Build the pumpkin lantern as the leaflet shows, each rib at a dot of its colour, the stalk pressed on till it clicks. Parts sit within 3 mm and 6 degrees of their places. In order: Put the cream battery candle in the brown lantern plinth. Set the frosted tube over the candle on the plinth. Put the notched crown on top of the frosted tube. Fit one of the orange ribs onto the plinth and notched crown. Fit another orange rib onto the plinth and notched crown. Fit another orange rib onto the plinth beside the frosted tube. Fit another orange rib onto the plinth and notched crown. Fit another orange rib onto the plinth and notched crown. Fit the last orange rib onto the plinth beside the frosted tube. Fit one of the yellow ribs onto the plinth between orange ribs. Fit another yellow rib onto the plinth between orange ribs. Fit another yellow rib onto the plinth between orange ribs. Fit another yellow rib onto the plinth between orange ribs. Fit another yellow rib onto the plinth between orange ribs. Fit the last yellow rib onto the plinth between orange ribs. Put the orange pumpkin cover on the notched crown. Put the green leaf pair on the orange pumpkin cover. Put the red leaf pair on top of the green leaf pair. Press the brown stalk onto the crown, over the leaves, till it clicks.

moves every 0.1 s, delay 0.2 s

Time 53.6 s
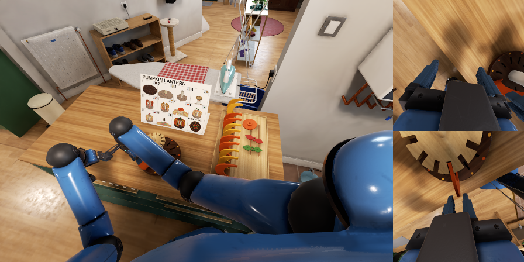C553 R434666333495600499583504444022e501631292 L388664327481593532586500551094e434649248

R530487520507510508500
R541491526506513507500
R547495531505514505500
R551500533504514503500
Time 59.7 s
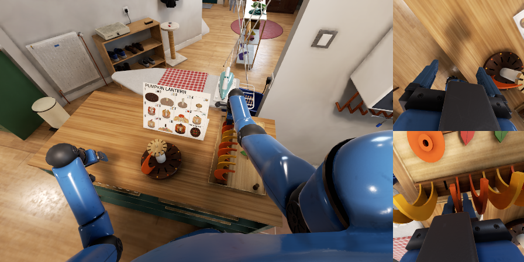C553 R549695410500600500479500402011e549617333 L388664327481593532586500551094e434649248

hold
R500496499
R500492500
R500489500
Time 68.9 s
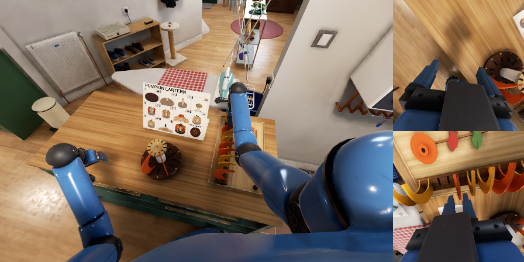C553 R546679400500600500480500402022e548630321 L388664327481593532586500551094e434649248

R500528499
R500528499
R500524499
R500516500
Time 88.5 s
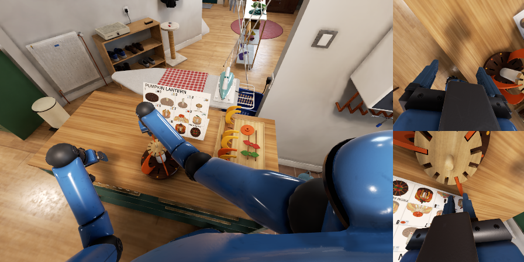C553 R445673378489597523405497468022e506627307 L388664327481593532586500551094e434649248

R553495489495534506500
R558499488495538506500
R561502487495540505500
R563504486495541505500
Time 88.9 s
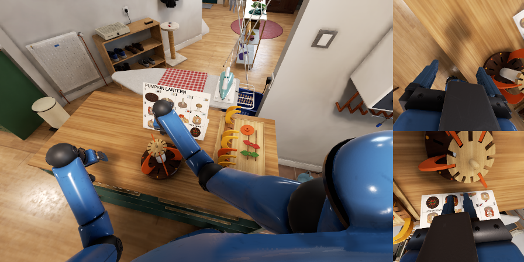C553 R467670374491597521402487518025e519637301 L388664327481593532586500551094e434649248

R564506486495542505500
R566508486495543505500
R566509486495543505500
R563509486496541504500
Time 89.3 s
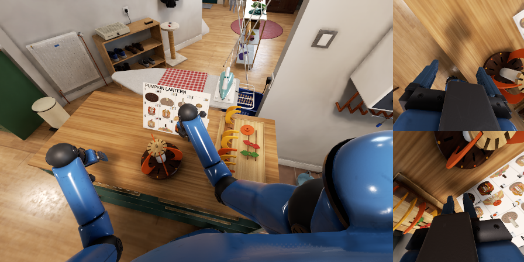C553 R496673368495598518434483573025e533646292 L388664327481593532586500551094e434649248

R560509486496539503500
R556509487496536502500
R551508488496532501500
R543506490496527500500
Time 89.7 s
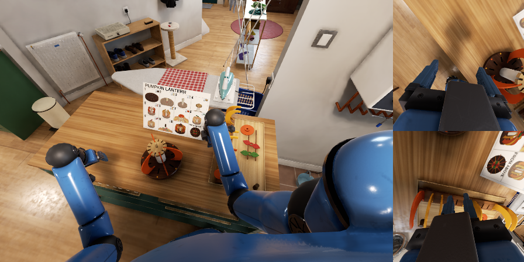C553 R522676363499599514487486598025e543650284 L388664327481593532586500551094e434649248

R534505492497522500500
R522503495498514500500
R510501498499506499500
hold
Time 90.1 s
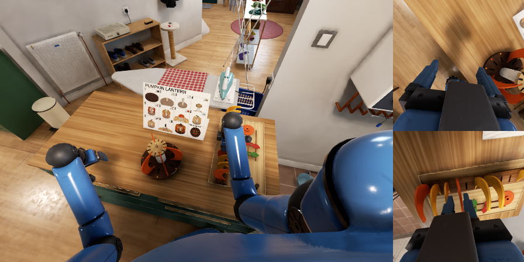C553 R537678360501600509520491598025e547651281 L388664327481593532586500551094e434649248

hold
hold
hold
hold
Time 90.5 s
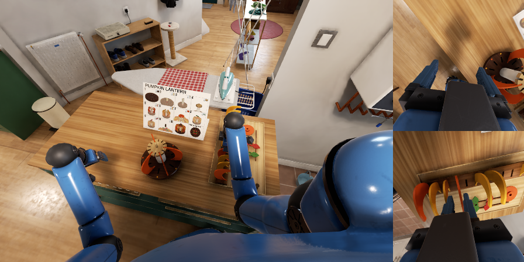C553 R538678359503600509521491597025e547651281 L388664327481593532586500551094e434649248

R501506501500500501500
R501513501
R501521501
R500527502
R500521501
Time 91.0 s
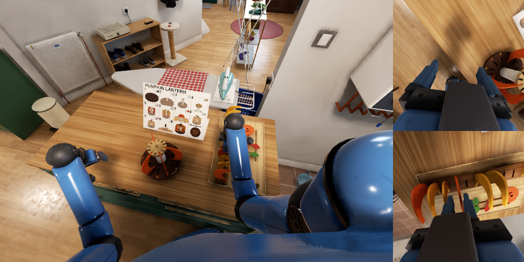C553 R538682360502600509521491597025e547651280 L388664327481593532586500551094e434649248

R500511500500500500475
R500504498
R499501496499500501500
R499500496
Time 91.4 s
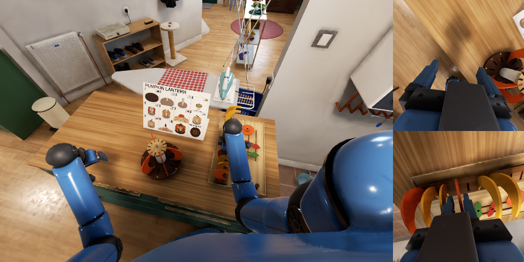C553 R538690360502600508521491597025e547651278 L388664327481593532586500551094e434649248

R500499498
R500496499
R500493499
R500489499
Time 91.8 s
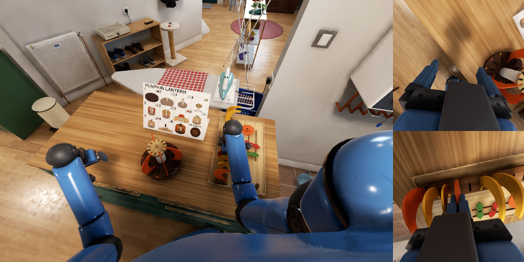C553 R538690359501600508521492597009e547651278 L388664327481593532586500551094e434649248

R500485499
R500481499
R498480499500501500500
R487483503502509501500
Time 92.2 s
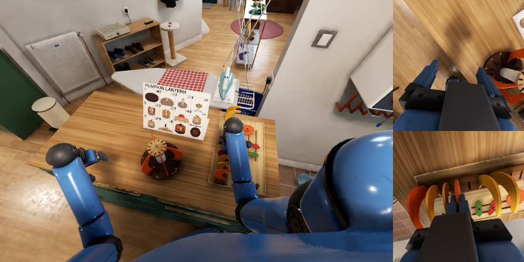C553 R538685359501600508521492597009e547651279 L388664327481593532586500551094e434649248

R473488508504518502500
R461492512503527504500
R453494515502534506500
R446494516501539506500
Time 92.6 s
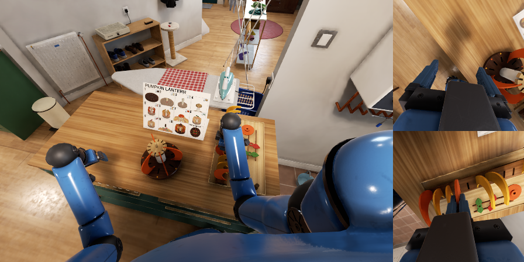C553 R530678361501599511540489591009e544650283 L388664327481593532586500551094e434649248

R441495517499542506500
R439496517498544506500
R438496516497546505500
R439497516496546505500
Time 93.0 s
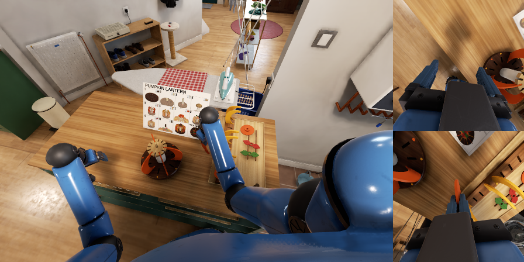C553 R505676368500599511585495552009e534645294 L388664327481593532586500551094e434649248

R441499515496545504500
R445501514496541503500
R450502513496536502500
R459504510497530502500
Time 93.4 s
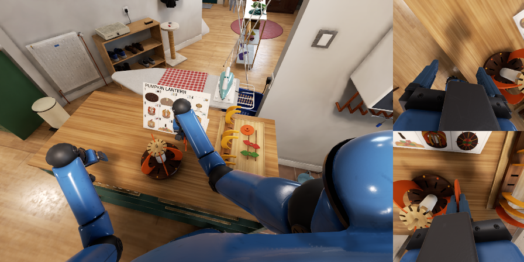C553 R478675374500600505599500485009e519634307 L388664327481593532586500551094e434649248

R470506507498523501500
R484510504499513501500
R496512502
R501511500
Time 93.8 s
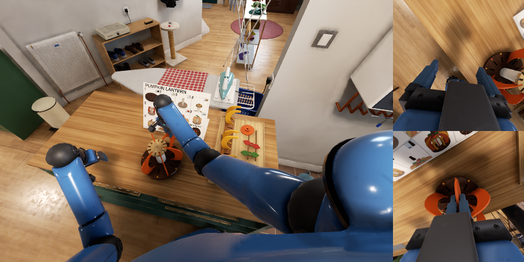C553 R462678377500600500585500447009e510624313 L388664327481593532586500551094e434649248

R502507500500500500500
R501503500
hold
hold
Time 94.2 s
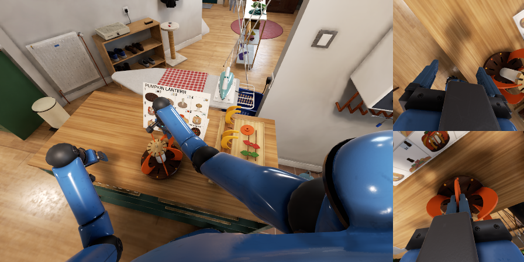C553 R461682378500600500584500446009e509624314 L388664327481593532586500551094e434649248

R499504499
R499507499499500499500
R500508499
R500507500
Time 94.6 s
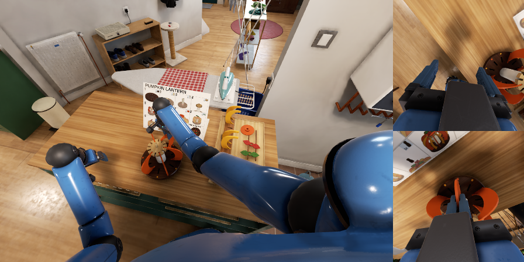C553 R461683377500600500584500446009e509623314 L388664327481593532586500551094e434649248

R500509500
R500512500
R500508500
hold
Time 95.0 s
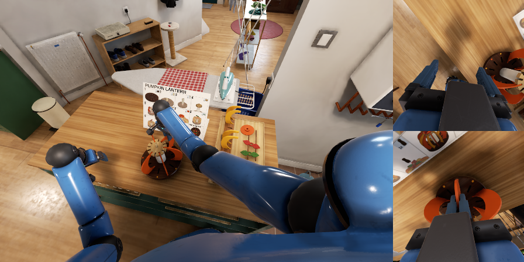C553 R461688377501600500584499446009e509623314 L388664327481593532586500551094e434649248

hold
hold
R500502499500500500513
hold
hold
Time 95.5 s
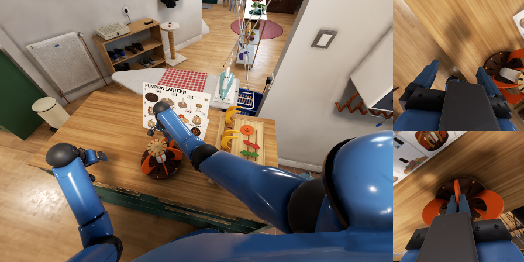C552 R461688378501600500584499446009e509623314 L388664327481593532586500551094e434649249

hold
hold
hold
R501498501
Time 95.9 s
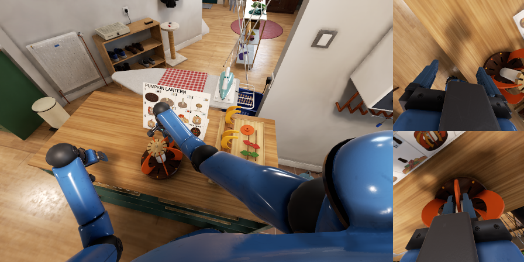C553 R461689377501600500584499446022e509623314 L388664327481593532586500551094e434649248

R502493502
R503487504 L502500500500501500500
R505480507 L512501500499504500500
R508474509 L523502501498509501500
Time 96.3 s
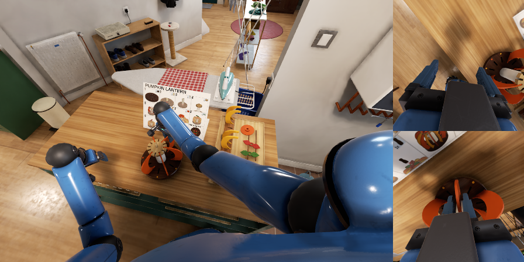C553 R462687378501600500584499446022e509623315 L388664327481593532586500551094e434649248

R515475506501499500500 L534502501497514502500
R523479501503499500500 L543502501496517502460
R532483496504498500500 L552503501495521502460
R538486491505497499500 L557504502495524502460
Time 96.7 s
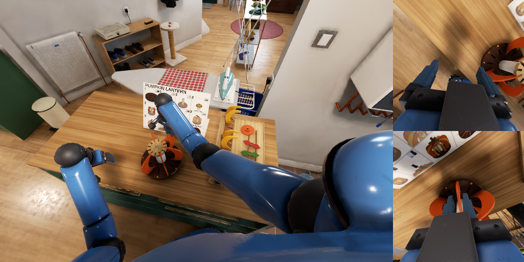C553 R467677381500600501585500447022e513625314 L400665328485594532593503536094e439650246

R543489487506497499500 L561504502495526501500
R546492484507497499500 L564504502495528501460
R550494482507497498500 L565504501496530502460
R553495479507496498500 L566504501497532501465
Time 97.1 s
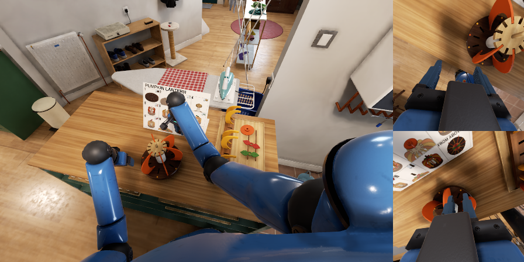C553 R484671377500599510587505450022e524638304 L425667329493596528600507498064e444651245

R556496476507496497500 L567503502497533501500
R557497474507496497500 L568503502497533501500
R558497474506496497500 L568502501497533500500
R559497473505496496500 L567502501498533500500
